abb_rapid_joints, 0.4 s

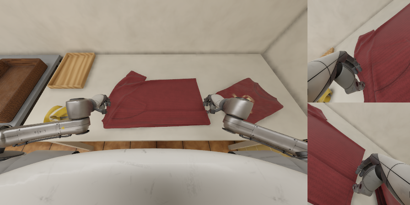R joints -1 69 -44 137 9 -64 71, 424 -327 71, -2 0 -100, 100 0 -2, 32, tips 15 27 134, 25 75 135, 6 75 136, -11 75 131. L joints 15 72 -65 139 3 -69 85, 422 287 73, -2 0 -100, -100 0 2, 32, tips 15 -27 134, 25 -75 135, 6 -75 135, -11 -75 131. Torso joints 794. Base. Head 0 60. Camera 119 0 675, 49 0 -87, 0 -100 0
T_ROB_R: MoveAbsJ [-0.5,69.0,-43.7,137.3,8.7,-64.3,71.2], vmax, fine, tool0;
T_ROB_R: g_MoveTo 31.9;
T_ROB_R: Set_thumb [14.7,26.8,134.1];
T_ROB_R: Set_index [24.6,74.8,135.5];
T_ROB_R: Set_middle [6.2,75.0,135.6];
T_ROB_R: Set_ring [-11.4,75.2,131.1];
T_ROB_L: MoveAbsJ [15.4,71.9,-64.6,139.5,3.2,-68.8,85.0], vmax, fine, tool0;
T_ROB_L: g_MoveTo 31.9;
T_ROB_L: Set_thumb [14.7,-26.9,133.9];
T_ROB_L: Set_index [25.1,-75.1,135.1];
T_ROB_L: Set_middle [6.4,-75.1,135.0];
T_ROB_L: Set_ring [-11.4,-75.4,131.1];
Set_torso [794.0];
Set_base [0.0,0.0,0.0];
Set_head [0.1,60.3];

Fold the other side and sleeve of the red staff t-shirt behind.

T_ROB_R: MoveAbsJ [8.9,66.5,-45.0,131.5,15.0,-64.9,68.8], vmax, fine, tool0;
T_ROB_R: g_MoveTo 32.0;
T_ROB_R: Set_thumb [14.5,27.3,134.1];
T_ROB_R: Set_index [25.4,75.1,135.3];
T_ROB_R: Set_middle [6.1,74.8,135.5];
T_ROB_R: Set_ring [-11.3,74.7,131.1];
T_ROB_L: MoveAbsJ [25.6,65.8,-63.3,132.2,12.8,-70.3,80.8], vmax, fine, tool0;
T_ROB_L: g_MoveTo 32.0;
T_ROB_L: Set_thumb [14.9,-27.4,134.3];
T_ROB_L: Set_index [25.1,-75.0,135.1];
T_ROB_L: Set_middle [6.4,-75.0,135.1];
T_ROB_L: Set_ring [-11.3,-75.5,131.1];
Set_base [-0.1,0.0,0.0];
Set_head [0.0,60.3];
